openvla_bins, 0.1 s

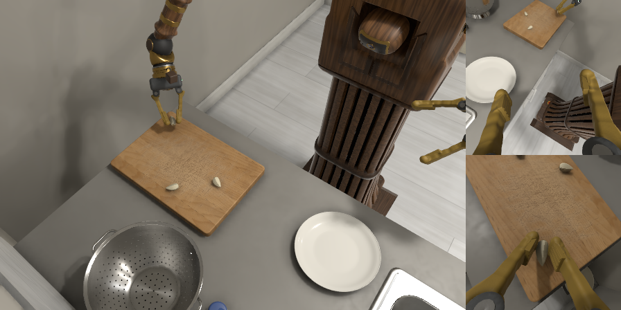R -173 -102 1103, 14 98 17, -98 16 -9, 16. L 387 -47 783, -73 18 66, -3 -97 24, 100. Camera 1796, -2 -60 -80

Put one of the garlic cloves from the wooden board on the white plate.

130 127 123 128 128 128 31 128 128 128 128 128 128 255
